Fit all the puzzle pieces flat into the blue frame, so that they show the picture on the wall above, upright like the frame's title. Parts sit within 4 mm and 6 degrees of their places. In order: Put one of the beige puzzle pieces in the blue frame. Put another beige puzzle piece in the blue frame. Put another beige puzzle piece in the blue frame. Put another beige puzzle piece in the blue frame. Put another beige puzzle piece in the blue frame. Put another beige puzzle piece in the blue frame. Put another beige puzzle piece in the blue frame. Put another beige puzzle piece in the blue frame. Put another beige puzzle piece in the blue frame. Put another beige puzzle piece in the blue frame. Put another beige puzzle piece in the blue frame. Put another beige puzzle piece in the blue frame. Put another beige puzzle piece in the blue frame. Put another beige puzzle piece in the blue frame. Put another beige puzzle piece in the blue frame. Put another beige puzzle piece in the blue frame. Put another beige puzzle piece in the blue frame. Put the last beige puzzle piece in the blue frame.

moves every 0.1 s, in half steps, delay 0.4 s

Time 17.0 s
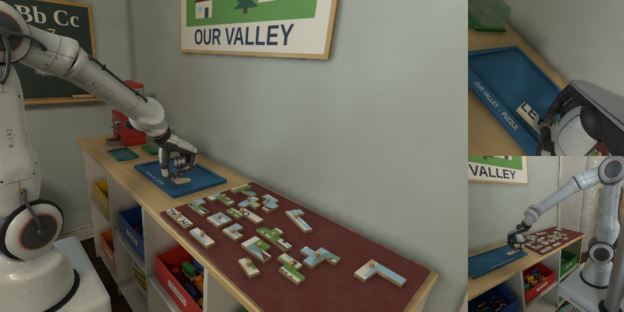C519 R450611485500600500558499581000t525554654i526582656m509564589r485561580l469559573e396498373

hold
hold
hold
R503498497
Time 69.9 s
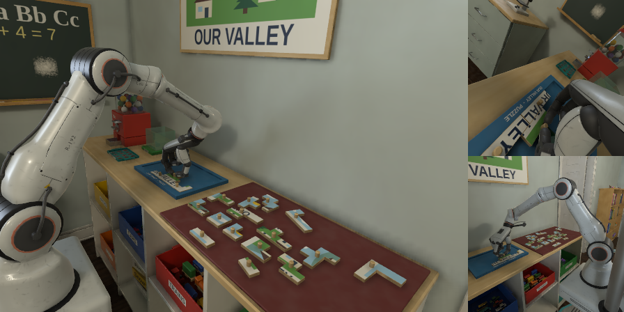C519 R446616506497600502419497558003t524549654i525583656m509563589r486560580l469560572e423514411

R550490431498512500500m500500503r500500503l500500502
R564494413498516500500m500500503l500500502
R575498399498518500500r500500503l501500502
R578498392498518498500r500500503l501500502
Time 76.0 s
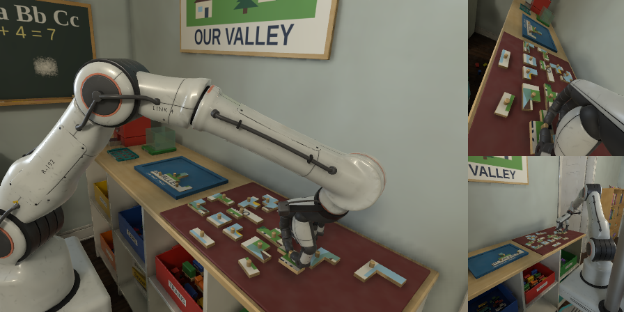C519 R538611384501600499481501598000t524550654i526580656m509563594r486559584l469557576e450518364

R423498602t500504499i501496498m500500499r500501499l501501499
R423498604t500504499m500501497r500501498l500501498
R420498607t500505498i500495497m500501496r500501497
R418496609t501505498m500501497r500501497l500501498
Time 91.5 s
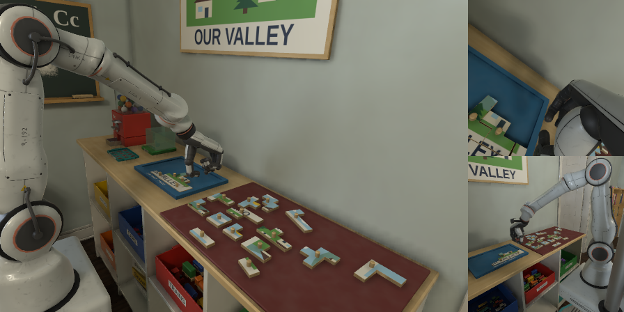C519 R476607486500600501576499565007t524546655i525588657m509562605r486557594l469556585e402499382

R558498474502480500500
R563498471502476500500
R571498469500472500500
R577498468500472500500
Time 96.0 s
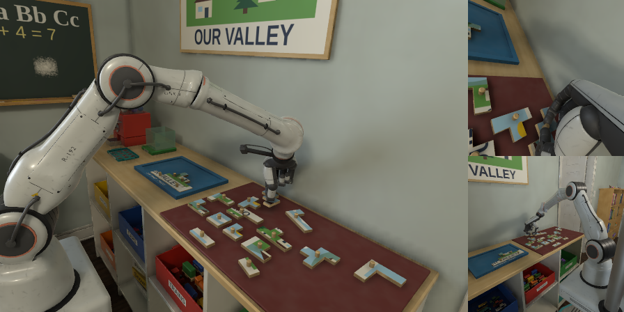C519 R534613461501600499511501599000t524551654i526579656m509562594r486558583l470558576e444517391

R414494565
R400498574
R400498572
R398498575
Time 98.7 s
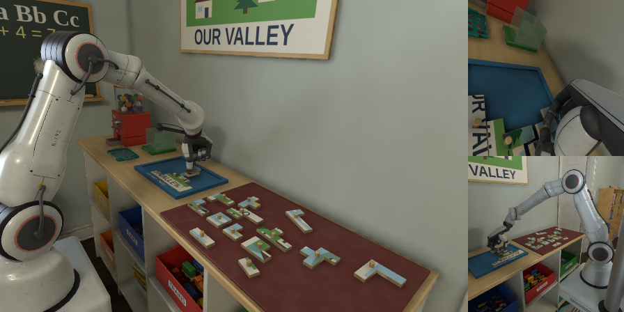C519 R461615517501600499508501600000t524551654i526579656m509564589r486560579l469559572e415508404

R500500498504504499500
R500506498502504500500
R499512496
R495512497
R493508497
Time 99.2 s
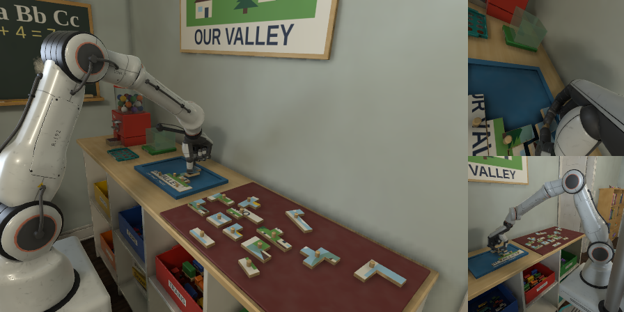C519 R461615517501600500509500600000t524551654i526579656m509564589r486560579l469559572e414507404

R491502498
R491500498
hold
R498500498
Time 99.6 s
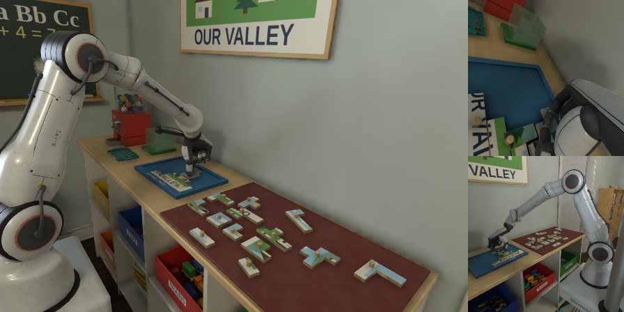C519 R461618517501600500511500599000t524551654i526579656m509564589r486560579l469559572e414508404

hold
R499500496
hold
hold
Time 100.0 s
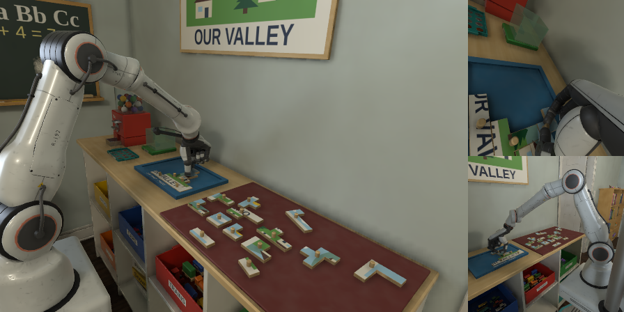C519 R460618517501600500511499599000t524551654i526579656m509564589r486560579l469559572e414507404

Rt501504499i500496499r500501500
R500498498t500501500i500499500
Rt500499500i500501500r500499500
R500498498t500499500i500501500r500499500
R500496498t500498500i500502500
R500492498t500500499i500499500
R500482498t500497500i500503500
R502470498t500496500i499506500m500499506r500500504l500500503
R503458495t500496500m500499508r500499505l500498505
R506456488t500498500m500499508r500498511l501497509
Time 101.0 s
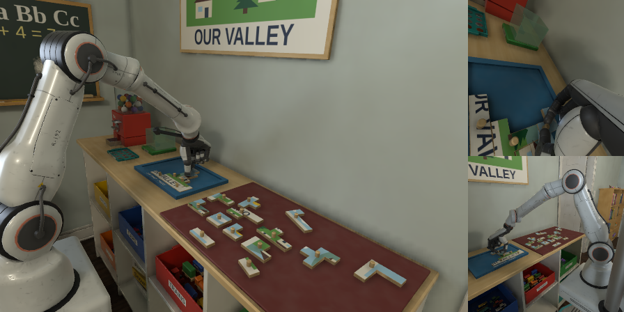C519 R459618517501600500511500599002t524549655i526581656m509564589r486559580l469559572e414507404

R518464473500498500500m500500508
R533476457500496500500m500500503l500500504
R549488437500496500500m500500503r499500503l500500502
R562494420500494500500m500500503r499500503l500500502
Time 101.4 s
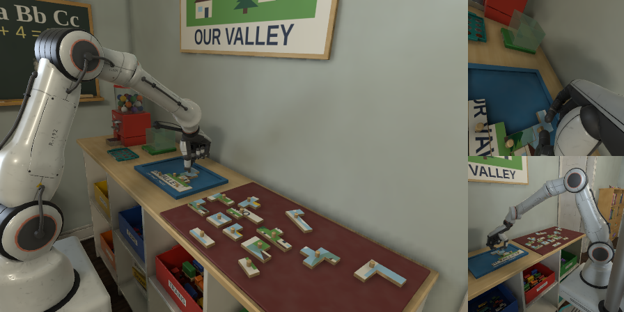C519 R460611517501600501511499599008t524546654i525587656m509563596r486559584l469558576e413506402

R571498406500494502500r500500502
R576498401498492502500m500500503l501500502
R579500398498492500500m499500502l501499501
R578500400498492500500m499500502
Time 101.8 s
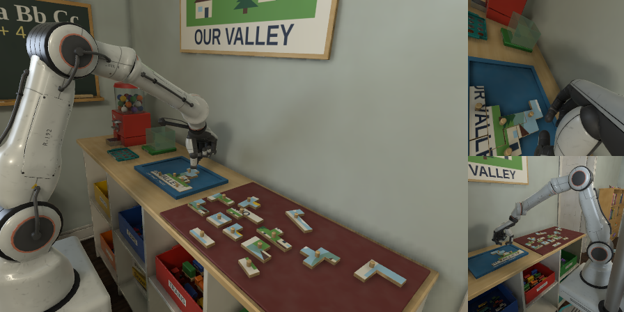C519 R470607504502600501507499600008t524545654i525588656m509562601r486557592l469556583e413504394

R579498398498492500500
R580498400496494501500m500500501
R579500398496494501500
R579502398496492501500
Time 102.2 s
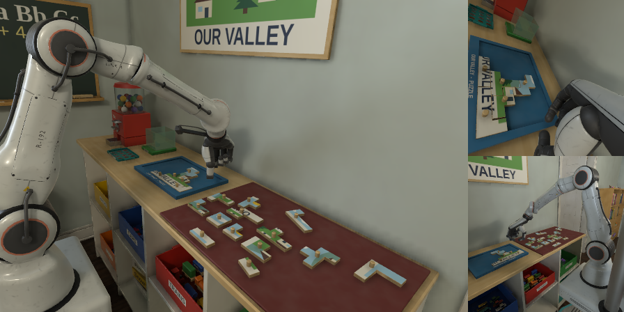C519 R485607485501600502502498600008t524545654i525588656m509562604r486557593l470555584e416503390

R580500400498492500500
R581500397498492500500
R579500398496492501500
R579500398496492499500
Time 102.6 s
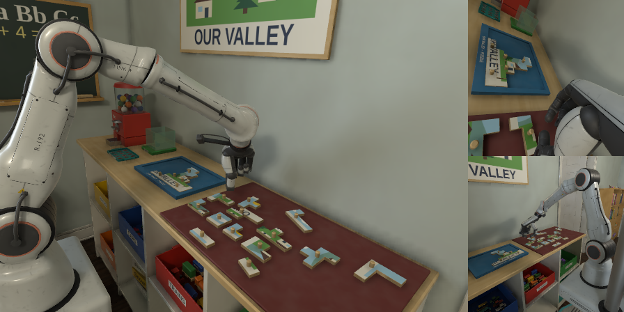C519 R502607463501600501497499600008t524545654i525588656m509562605r486557593l470555584e422504385

R580500400496494499500
R578500400496494501500
R579500398496492501500
R578502400498492500500
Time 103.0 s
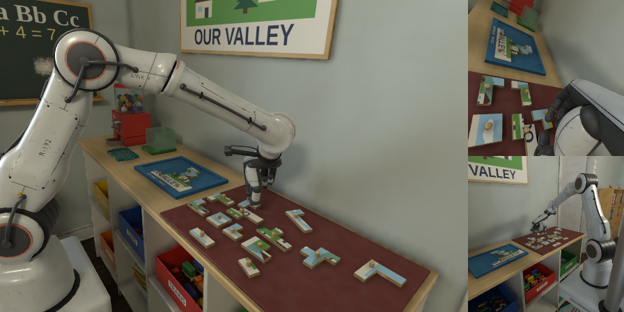C519 R521607438501600501490499599008t524545654i525588656m509562605r486557593l470555584e435509381

R579502398498492498500
R578502402498494498500
R570504412496494501500
R555512428496494501500
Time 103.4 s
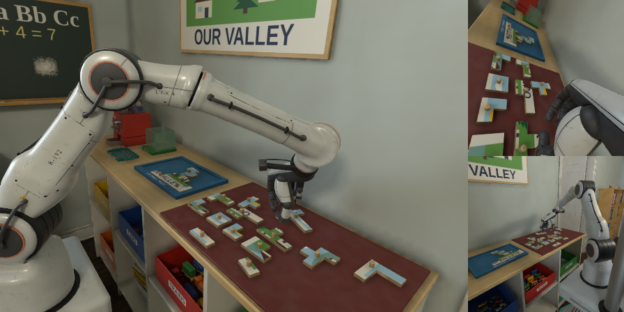C519 R539607416500600500484500599008t524545654i525588656m509562605r486557593l470555584e449517375

R538522450
R523526468498498498500
R511518485
hold
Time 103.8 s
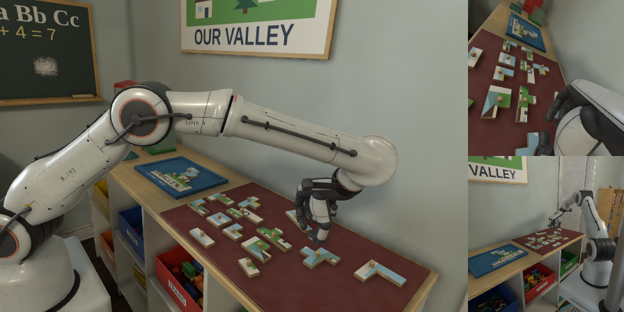C519 R552608398500600500480500598008t524545654i525588656m509562605r486557593l470555584e460528370

hold
R498498500
R498502500
R496512501
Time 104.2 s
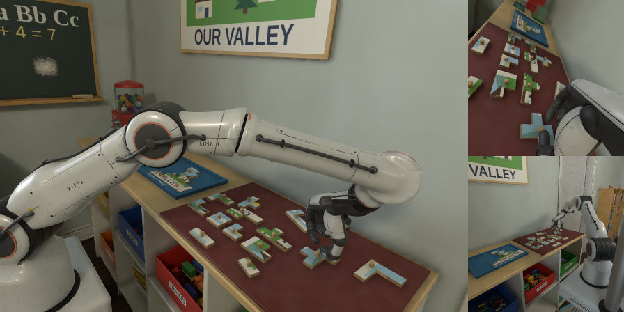C519 R557612392500600500478500598008t524545654i525588656m509562605r486557593l470555584e467536367

R494522501
R496524501
R498520500t500503500i500498500
R498510500t500505500i500495500
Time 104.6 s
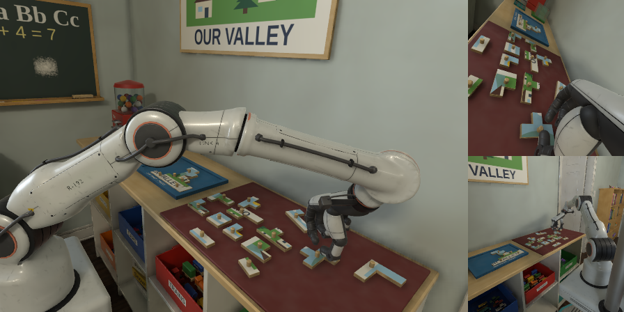C519 R557613392501600499478501598008t524545654i525588656m509562605r486557593l470555584e467536367

R498504500
Rt500503500i500495500
Rt500498500i500495500
hold
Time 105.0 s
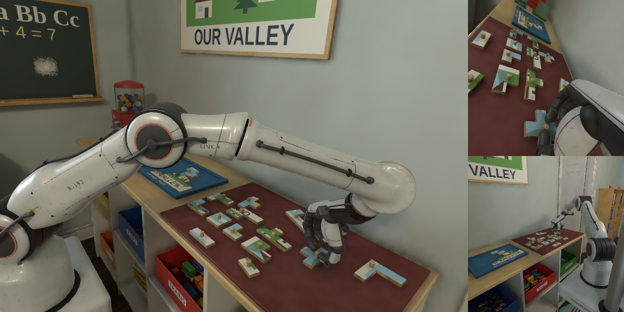C519 R557618392500600499478501598005t524548654i525586656m509562605r486557593l470555584e467536367

Ri500495500
Ri500495500
hold
Rt500503500i500500499
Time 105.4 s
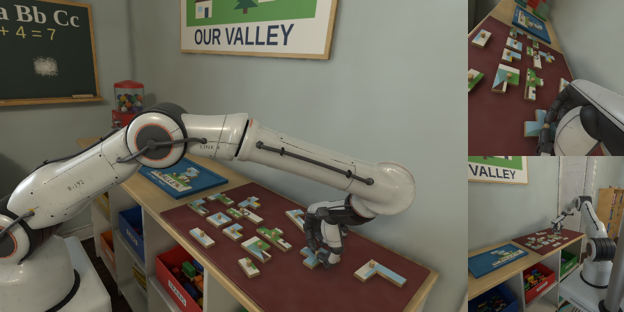C519 R557618393500600499478501598001t524549654i526582656m509562605r486557593l470555584e467536367

Rt501506498i501499498m500500498r500500498l500501498
R498498498t501508497i501497497m500500495r500500496l501501496
R498490498i501495498r500500496
R498482500m500500495r500500496l501501496
R498472500m500500496r500500496l501501497
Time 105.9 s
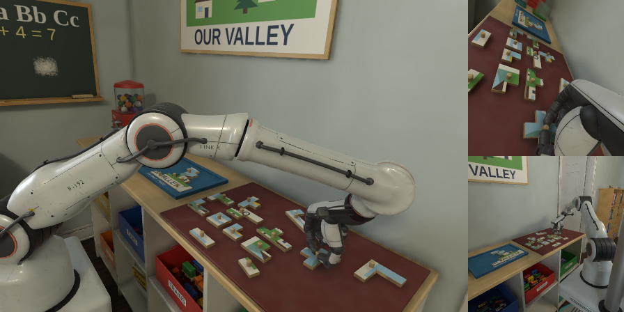C519 R557618393500600499478501598001t524548655i526578656m509562605r486557593l470555584e467536367

R496466501m500500496r500500496l501501497
R492460508500502500500m500500496r500501496l500501497
R485462516500506500500m500500496r499501496l500501497
R471470533500512500500m500500496r499501496l500501497
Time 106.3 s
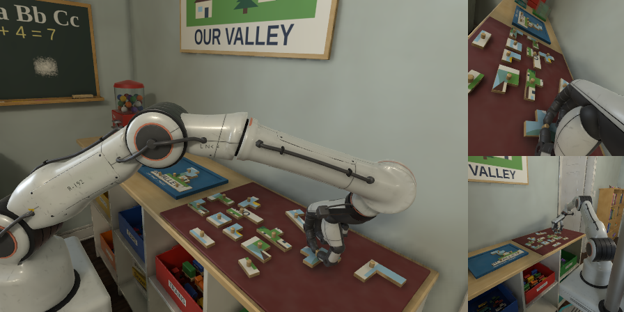C519 R557617392501600499478501598000t524550654i527578656m509562600r486557589l470556580e467536367

R455480553500518500500m500500496r499501496l500501497
R439488574500524500500
R426494589500530500500m500501497r500502498l500501498
R416496599500534500500
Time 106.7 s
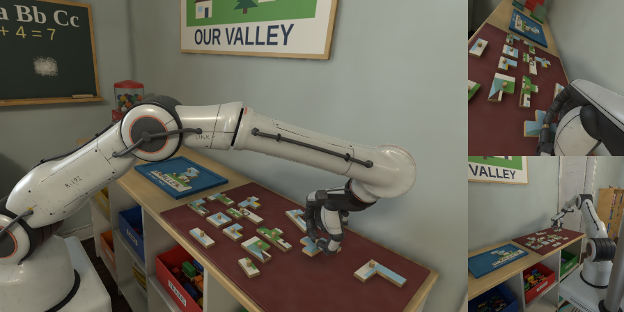C519 R555609395501600499482501598000t525550654i527579656m509562594r486558584l470558576e462529368

R411496605502534500500
R410496607502536500500m500501499r499502499
R413498604502536500500
R412498606502536500500
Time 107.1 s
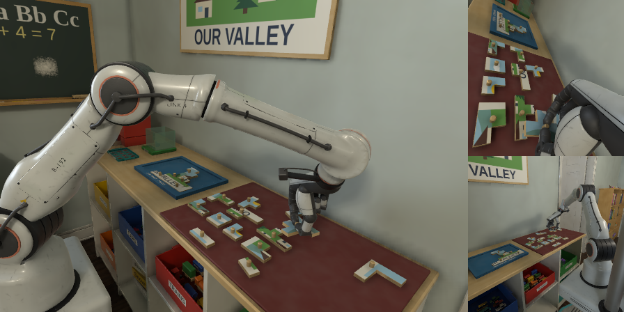C519 R541607412500600498501502600000t525550654i526579656m509563590r486559580l469559573e444514374

R413496602502534500500
R414496600502534500500
R420498596502532498500
R431498584502528498500
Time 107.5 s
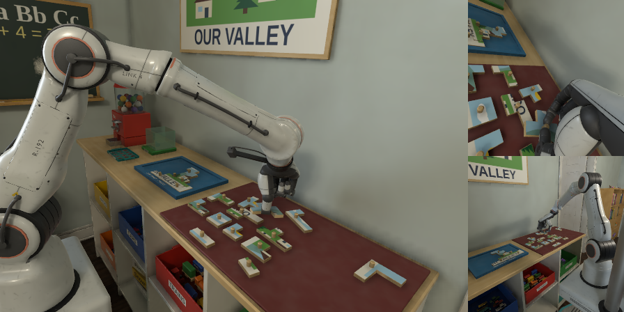C519 R523607435499600499528501596000t525550654i526579656m509564589r485561579l469560572e424504379

R440498571502524500500
R447498564502520500500
R450498561502520500500
R451498556502520500500
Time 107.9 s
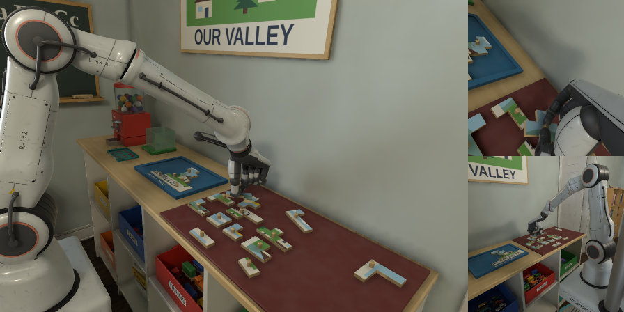C519 R505607457499600499551501586000t525550654i526579656m509564589r485561579l469560572e410500380

R451498556502520500500
R453498556502518500500
R452498558502518502500
R452498558502520502500
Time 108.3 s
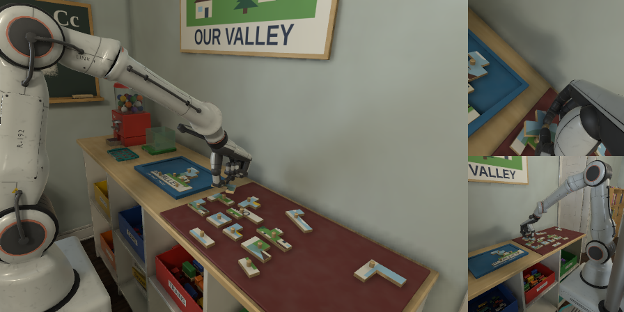C519 R495607469500600500563500577000t525550654i526579656m509564589r485561579l469560572e407500380

R452498558500522500500
R445498566500522500500
R432498581502528500500
R423500594502532500500
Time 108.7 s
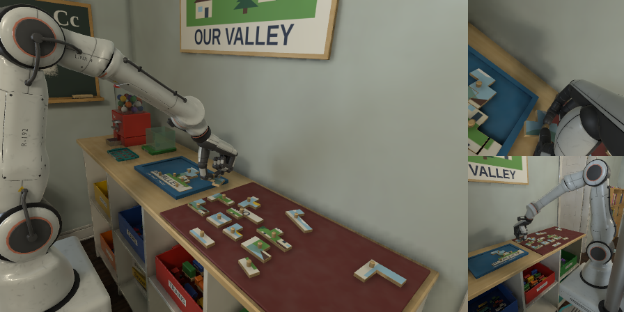C519 R485607482500600501574499568000t525550654i526579656m509564589r485561579l469560572e405500383

R419500601500534500500
R417500601500534500500
R426502589500530500500
R442506569500524500500
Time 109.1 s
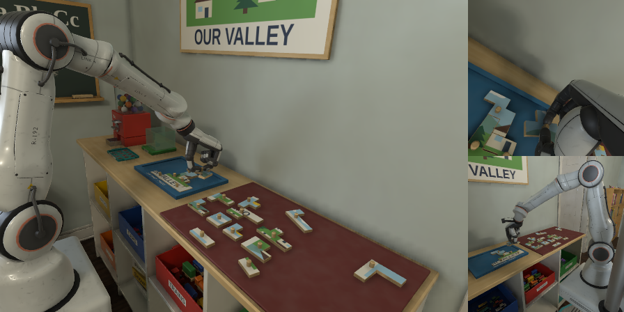C519 R472607498500600502585499553000t525550654i526579656m509564589r485561579l469560572e404501391

R459514546502516500500
R475522526502508500500
R490528510
R498526502500502502500
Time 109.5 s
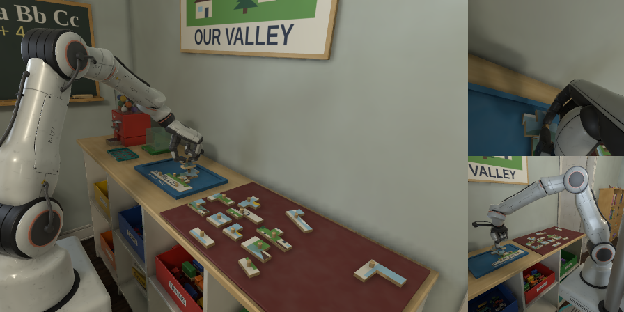C519 R455607520501600502595498530000t525550654i526579656m509564589r485561579l469560572e403508409

R500514498
hold
hold
R502498498
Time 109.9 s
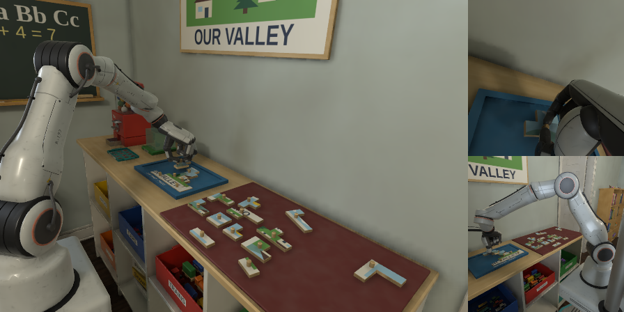C519 R449612527502600502598498522000t525550654i526579656m509564589r485561579l469560572e401513418

hold
hold
hold
hold
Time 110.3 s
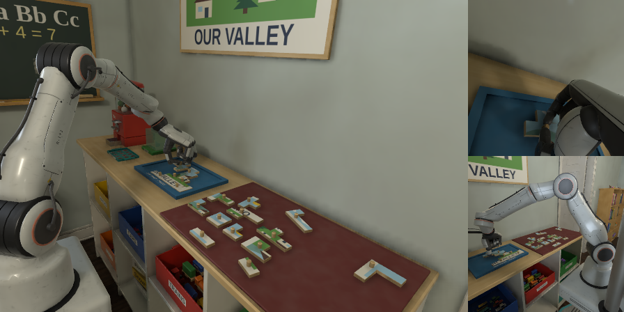C519 R449614527501600502598498521000t525550654i526579656m509564589r485561579l469560572e402513419

R501500496499494496500
R499502496499490494500
R497508497499492496500
R499510496
R503510495
R505508497
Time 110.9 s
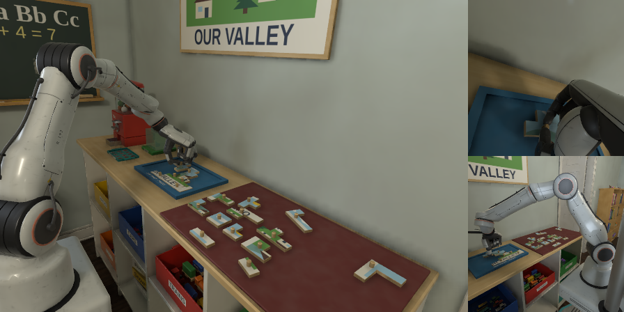C519 R449614527502600502597498523000t525550654i526579656m509564589r485561579l469560572e402513419

R505504497
R505500497
R505498497
R503500497
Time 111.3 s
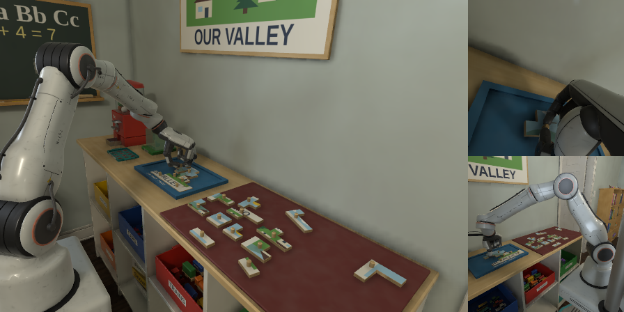C519 R449617527504600501596496526000t525550654i526579656m509564589r485561579l469560572e402513419

hold
R499500496
hold
hold
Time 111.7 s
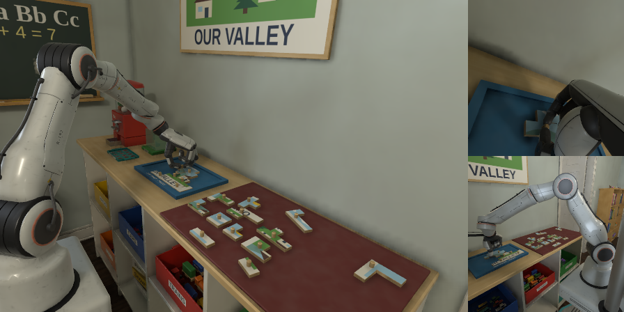C519 R451618527504600501596496526000t525550654i526579656m509564589r485561579l469560572e402513419

R500496498t500503499
Rt500501500i500498500
R500496498t500499500i500501500
R500496498t500499500
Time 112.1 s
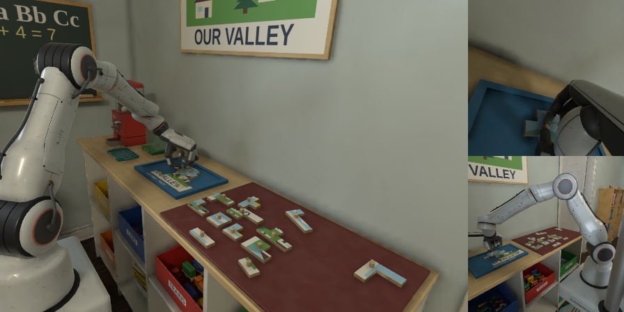C519 R451618527504600501596496526000t525550654i526578656m509564589r485561579l469560572e402513419

R500494498t500498499i500502499
R500492498t500501500i500499500
R500482498t500498500i499503500
R502470498t500496500i499507500m500499505r500499502l500499502
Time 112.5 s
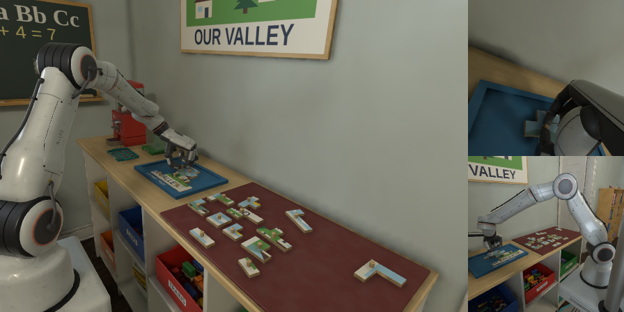C519 R451618527504600501596496526001t524549654i526579657m509564589r485561579l469560572e402513419

R503460495500498500500t500496500i499507500m500498510r500497509l501497507
R508458490500496500500t500499500m500498512r500498506l501498505
R524466478500490500500m500499510r501496506l501498508
R541476462500480502500i500501500m500500507r501498505l501499506
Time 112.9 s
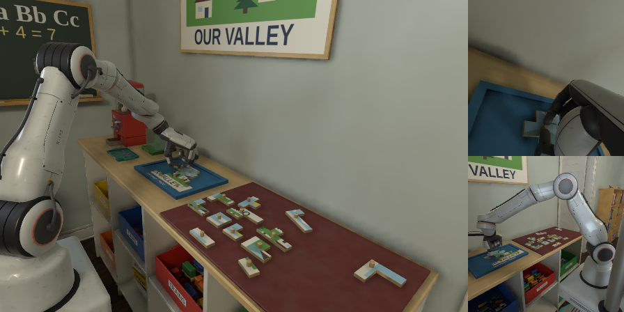C519 R450615527504600501596496526003t524548654i526581656m509564589r485561579l469560572e402513418

R561488445500470502500m500500503
R578494431500462502500m500501502r500500503
R580498428500462502500r499500502l500500501
R577496431500464502500r499501502
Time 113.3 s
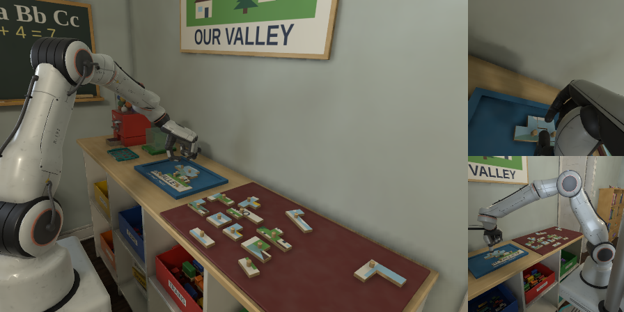C519 R453608525504600501595496530008t524545654i525587656m509561601r486558587l469557579e402510413

R571496434500466500500m500500501r500501502
R559496445502472500500
R549498456502476500500
R550498458500478500500
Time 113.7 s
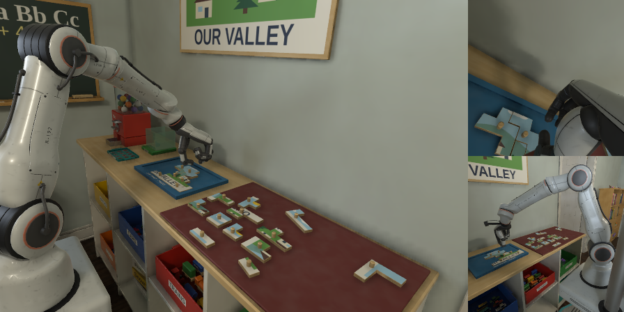C519 R468607512502600501584498553008t524546654i525588656m509562604r486556592l470556584e406504400

R548498458500478500500
R547498456500478500500
R545498457500478500500
R546498459500478502500
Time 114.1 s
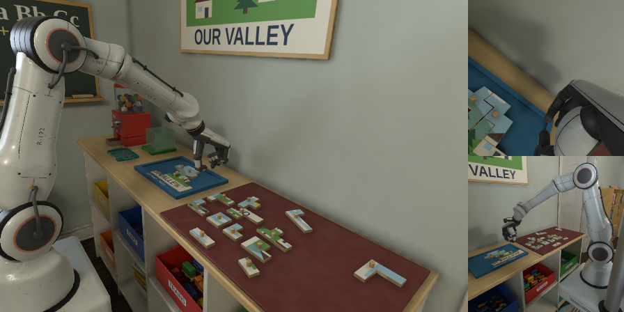C519 R483607499502600502568498573008t524546654i525588656m509562605r486557593l469556584e410502392

R546498459500478500500
R553498453500474500500
R562496447500468500500
R569496441500466500500
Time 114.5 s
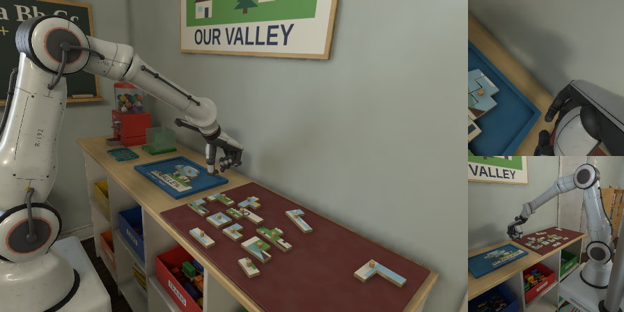C519 R492607491501600501557498582008t524546654i525588656m509562605r486557593l469556584e412502390

R578498431498462500500
R590500420498456500500
R598500416500452500500
R601500413498452500500
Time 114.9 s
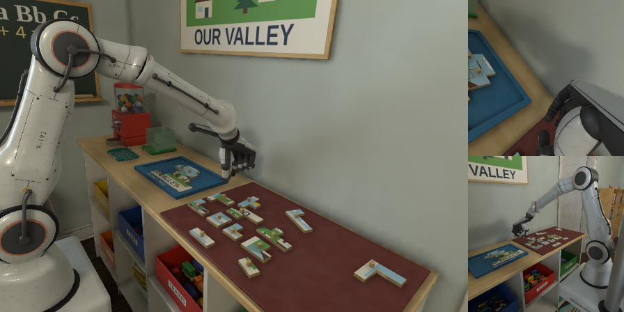C519 R504607481501600501540499592008t524546654i525588656m509562605r486557593l469556584e419504389

R596500416498454500500
R585500423498458500500
R577502431496462501500
R568506439496466501500
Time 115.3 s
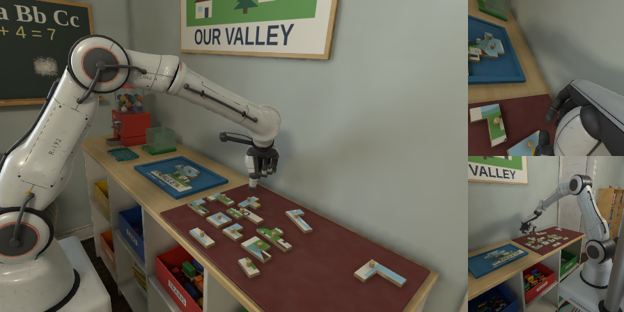C519 R523607465501600501508499600008t524546654i525588656m509562605r486557593l469556584e435511389

R559514445496470499500
R545522457496478499500
R531530472496486501500
R515522486498492500500
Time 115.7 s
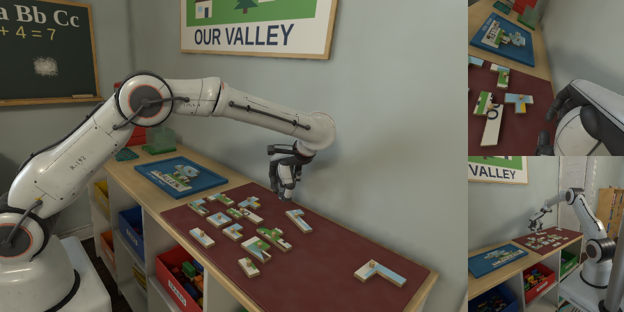C519 R544607446501600501473500596008t524546654i525588656m509562605r486557593l469556584e461531388

hold
R496498501498500498500
R496498501
R498500500
